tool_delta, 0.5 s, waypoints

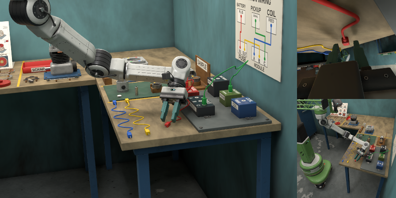R 42 601 1689, -28 68 -68, 93 0 -38, 32. Base. Camera 631, -2 30 96, 100 5 0

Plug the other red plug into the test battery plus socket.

R505500509500500500468 B500500500
